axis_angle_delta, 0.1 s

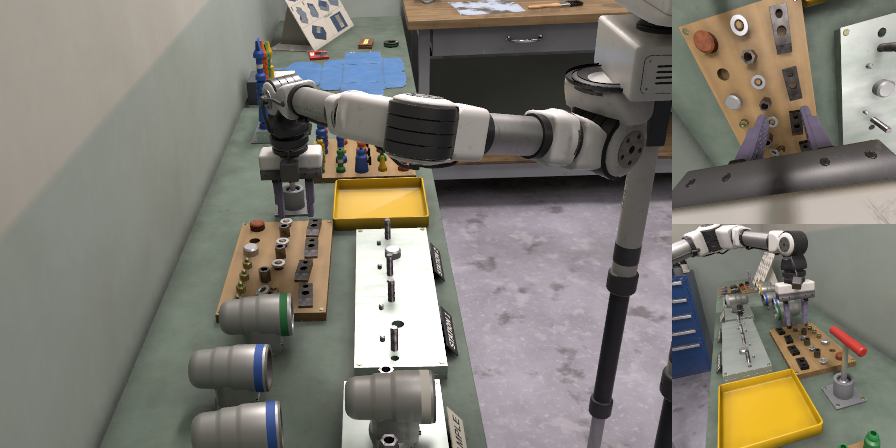R 754 -114 117, -1 -1 -100, -100 0 1, 43. Base. Camera 600 1145 746, 6 -88 -46, -100 -4 -5

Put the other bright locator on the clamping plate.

position: 5.9 -0.8 -1.2; rotation: -0.29 -0.96 -0.01 1.1
base: 0.0 0.0 0.0
